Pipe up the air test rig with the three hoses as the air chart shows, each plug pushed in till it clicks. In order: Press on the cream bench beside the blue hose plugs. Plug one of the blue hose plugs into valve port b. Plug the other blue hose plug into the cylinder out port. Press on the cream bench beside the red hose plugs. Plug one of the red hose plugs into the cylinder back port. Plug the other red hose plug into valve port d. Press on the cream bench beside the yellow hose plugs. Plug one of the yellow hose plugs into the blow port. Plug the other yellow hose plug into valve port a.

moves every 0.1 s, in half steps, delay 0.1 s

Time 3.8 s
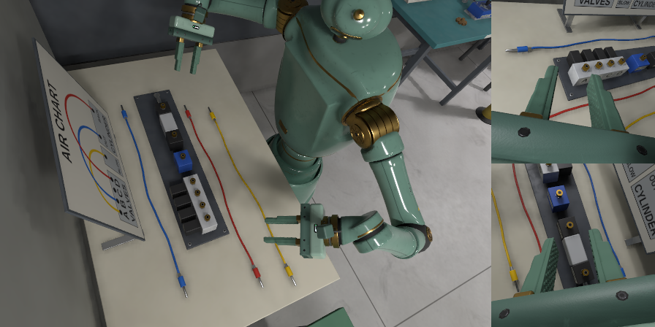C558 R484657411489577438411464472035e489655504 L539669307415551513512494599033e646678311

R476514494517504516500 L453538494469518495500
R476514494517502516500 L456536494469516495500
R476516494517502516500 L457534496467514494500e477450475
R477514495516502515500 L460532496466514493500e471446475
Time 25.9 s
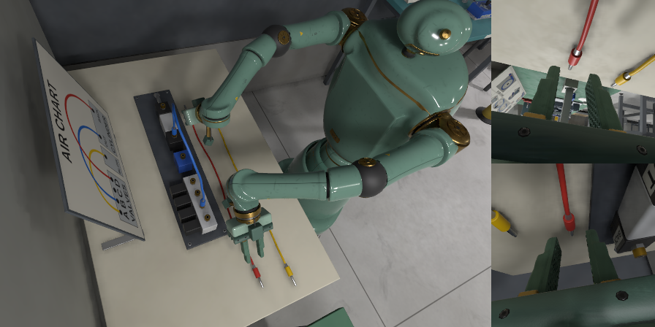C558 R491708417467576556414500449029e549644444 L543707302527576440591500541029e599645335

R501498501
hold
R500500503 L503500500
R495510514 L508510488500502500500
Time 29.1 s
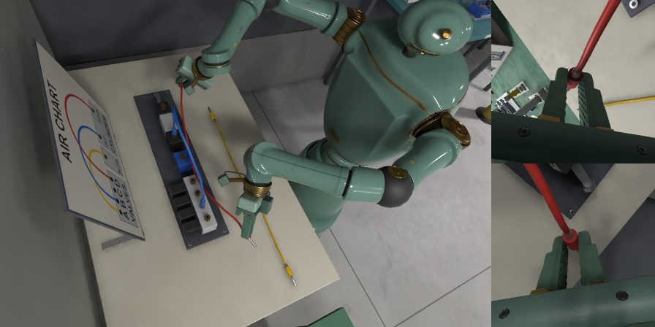C558 R478693439449581528417445505014e540632486 L534693316493581441544555571013e606635326

R477476519468506519500 L463474542504494537500e501488501
R475478518467504515500 L462476544505496535500e499490504
R476480513466502512500 L462478544508498535500e501500499
R475482509465500511500 L460482539510500536500e504500496
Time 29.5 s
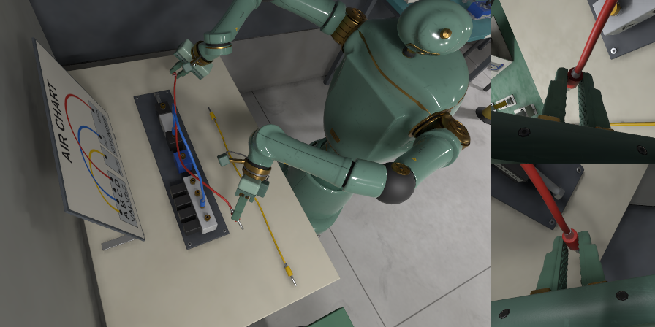C558 R473688442440579510424439523014e541635500 L525687326473579445525561575013e606634326

R475486504464498510500 L461486535512502536500e504502493
R479490496463496507500 L459488538517504535500e505508491
R487494476465496502500 L453494547519504532500e496522499
R496496452462494500500 L445498561521504530500
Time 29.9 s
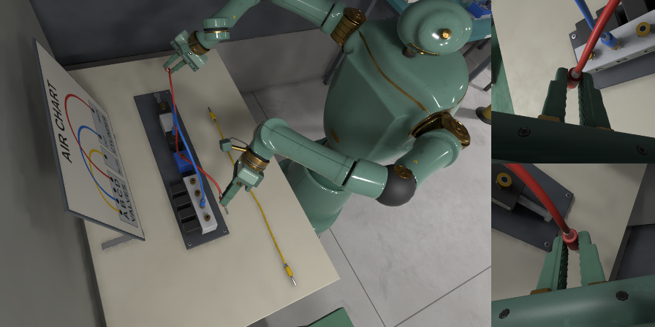C558 R468686441436576488427444538014e543640508 L516685335453576455511556582013e606636325

R506500432462494497500 L439502571522506529500
R513502422464492494500 L439502574525508526500e482524522
R510504425466490490500 L447502560528510523500e492524512
R502504442466490487500 L459504538529512522500e497534497
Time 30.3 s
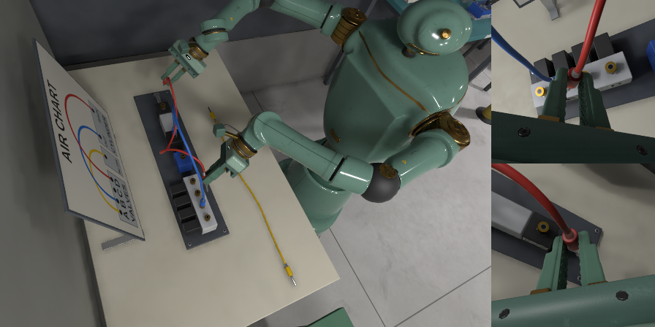C558 R469687425441572464422460548014e541646506 L503686350437572472506540591013e602642330

R495506465467488485500 L471506516530512520500
R488506483468488484500 L482508499530512517500
R488506492471488481500 L487506493533512515500
R490504493475488480500 L490506493531512510500
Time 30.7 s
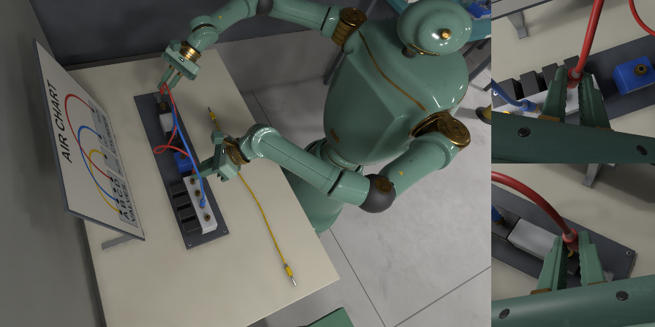C558 R467689419454568443414482548014e541653505 L498687352427568495510518598013e605651325

R493502496478488479500 L493504496529512508500
R497502497481488482500 L494502497526510505500
R499500499490494490500 L499500499516506504500
R500498500497498497500
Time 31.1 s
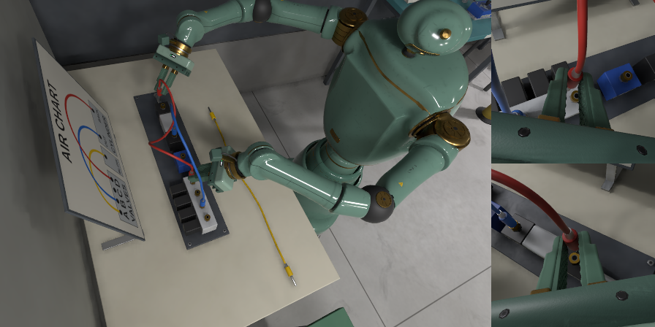C558 R466689419467565431410499543014e541656502 L496688352425565512517500599013e607656323

hold
hold
hold
hold
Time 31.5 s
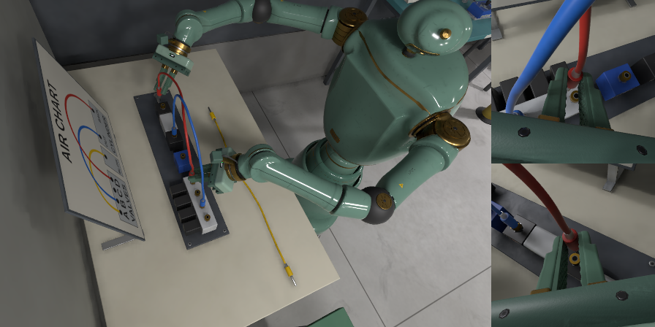C558 R466689419467564431410499543014e541656502 L496688352425564513517500599013e607656323

hold
hold
hold
hold
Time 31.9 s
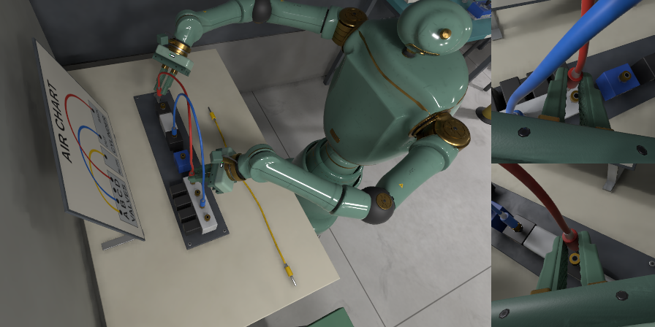C558 R466689419467565431410499543014e541656502 L496688352425564513517500599013e607656323

hold
hold
hold
hold
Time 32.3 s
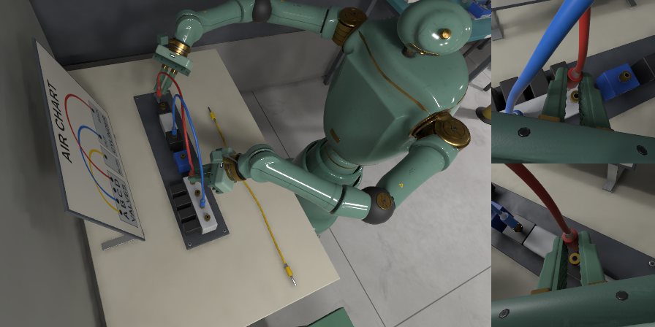C558 R466689419467565431410499543014e541656502 L496688352425564513517500599013e607656323

hold
hold
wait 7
R503500500 L501498501
R508502500 L505500510
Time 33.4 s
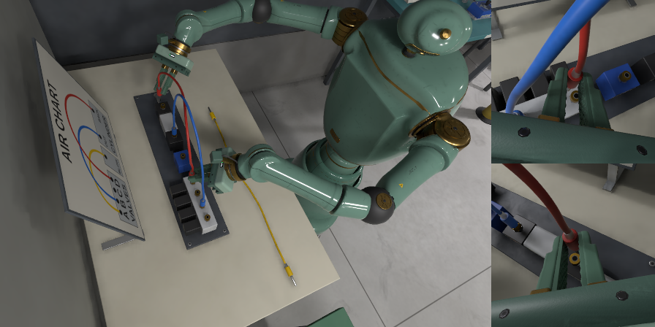C558 R466689419467565431410499543014e541656502 L496688352425564513517500599013e607656323

R513506501 L506504520
R510510501 L506508520
R507512501 L505512513
R506514500 L503514506
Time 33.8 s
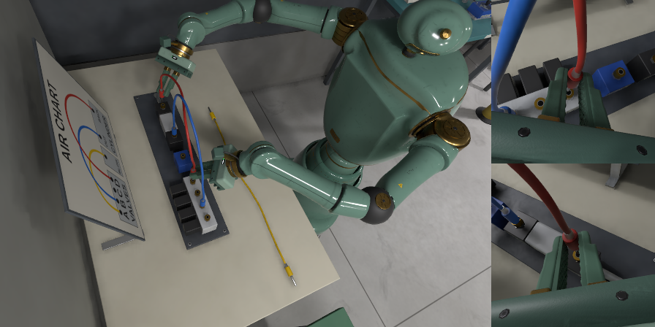C558 R468692419467565431410499543014e541657503 L497690355425564512517500599013e607657323

R503514500 L501512501500502500500
R500512500 L501510501
R500510500 L501510501
hold
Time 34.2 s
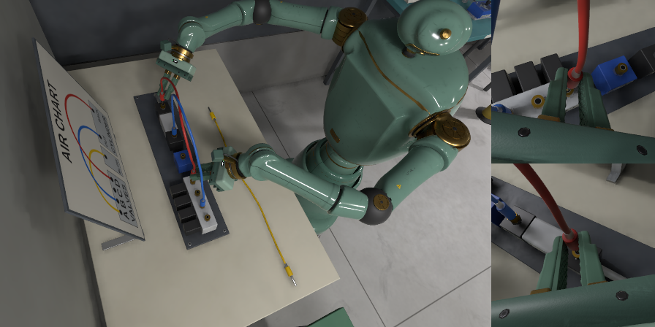C558 R468695418467565431410499543014e541659503 L497693355425564513517500598013e608659323

hold
hold
hold
hold
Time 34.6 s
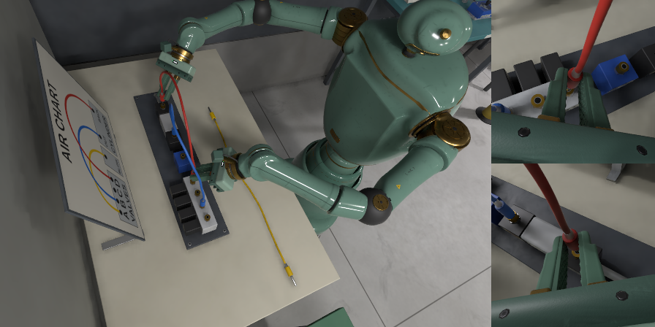C558 R468695418467565431410499543014e541659503 L497693355425564513517500598013e608659323

hold
hold
hold
hold
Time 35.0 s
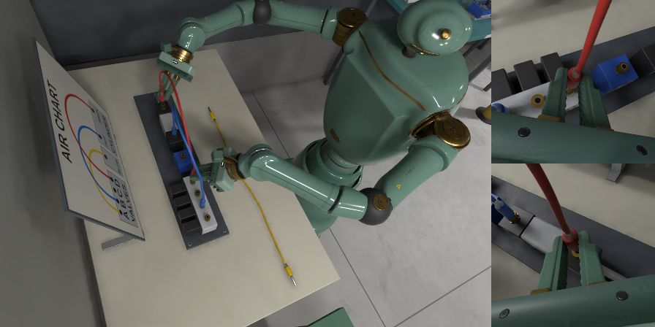C558 R468695418467565431410499543014e541659503 L497693355425564513517500598013e608659323

hold
hold
R503508500 L501508501
R503516500 L501516501
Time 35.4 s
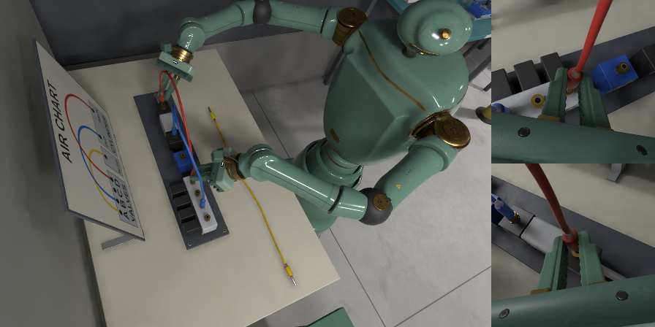C558 R468696418467564431410499543014e542659503 L497694355425564513517500598013e608659323

R501520501 L501520501
R501522501 L501520501
R500528500 L501526501
R500526500 L501526501
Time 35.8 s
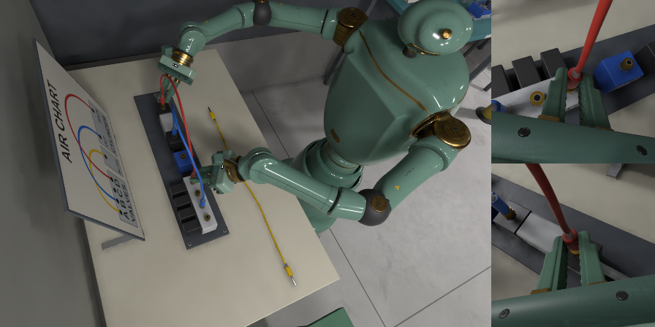C558 R468698419466563430410499543014e542661503 L497696355424563513517501598013e608662323

R500534500 L501532501
R500538500 L500538500
R500534500 L501536501
hold
